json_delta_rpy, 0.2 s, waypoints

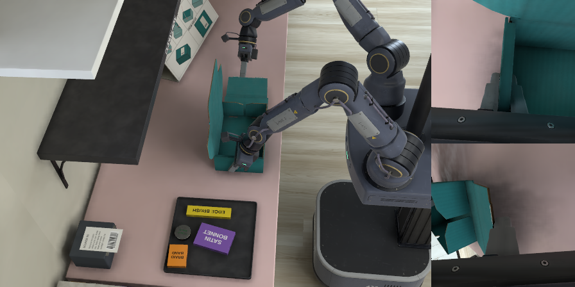R 564 -245 36, 9 76 -65, 0 -65 -76, 0. L 560 161 25, 44 1 -90, 1 -100 -1, 9. Base. Camera 390 1137 1412, 13 -61 -78, -99 -12 -7

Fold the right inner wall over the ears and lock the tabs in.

{"right": {"position": {"x": -0.5, "y": 9.4, "z": 27.8}, "rotation": {"roll": -3.5, "pitch": 0.0, "yaw": -0.1}, "grip": 0.13}, "left": {"position": {"x": 0.6, "y": 3.2, "z": -4.3}, "rotation": {"roll": 0.4, "pitch": -1.5, "yaw": -0.4}, "grip": 0.04}, "base": {"forward": -0.1, "left": 0.0, "turn_left": 0.0}}
